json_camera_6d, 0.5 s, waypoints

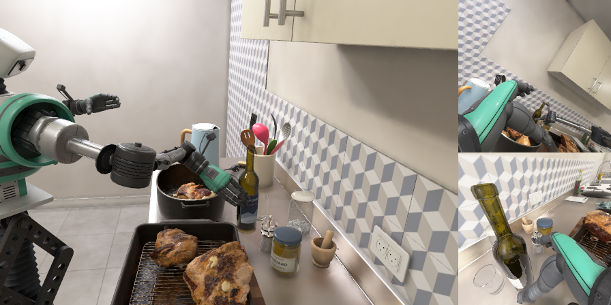R 24 135 1156, 54 62 57, 55 25 -80, 96, tips 15 -18 119, 21 110 122, 4 113 122, -13 113 118, -27 104 102. L -506 -189 1345, 58 35 -73, -77 54 -35, 96, tips 15 12 123, 21 -106 124, 4 -106 125, -13 -107 122, -28 -104 102. Camera 664, 4 -95 -32
{"right": {"position": [0.024, 0.135, 1.156], "rotation": [0.633, -0.746, 0.207, 0.552, 0.247, -0.797], "gripper": 0.096, "thumb": [0.015, -0.018, 0.119], "index": [0.021, 0.110, 0.122], "middle": [0.004, 0.113, 0.122], "ring": [-0.013, 0.113, 0.118], "little": [-0.027, 0.104, 0.102]}, "left": {"position": [-0.506, -0.189, 1.345], "rotation": [-0.273, -0.763, -0.585, -0.766, 0.541, -0.348], "gripper": 0.096, "thumb": [0.015, 0.012, 0.123], "index": [0.021, -0.106, 0.124], "middle": [0.004, -0.106, 0.125], "ring": [-0.013, -0.107, 0.122], "little": [-0.028, -0.104, 0.102]}}

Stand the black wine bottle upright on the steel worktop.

{"right": {"position": [-0.017, 0.074, 1.107], "rotation": [0.634, -0.744, 0.209, 0.552, 0.248, -0.796], "gripper": 0.096, "thumb": [0.015, -0.018, 0.119], "index": [0.021, 0.114, 0.120], "middle": [0.004, 0.113, 0.122], "ring": [-0.012, 0.113, 0.118], "little": [-0.028, 0.107, 0.100]}, "left": {"position": [-0.506, -0.190, 1.345], "rotation": [-0.273, -0.764, -0.585, -0.765, 0.541, -0.349], "gripper": 0.096, "thumb": [0.015, 0.012, 0.123], "index": [0.021, -0.106, 0.124], "middle": [0.004, -0.106, 0.125], "ring": [-0.013, -0.107, 0.122], "little": [-0.028, -0.104, 0.102]}}
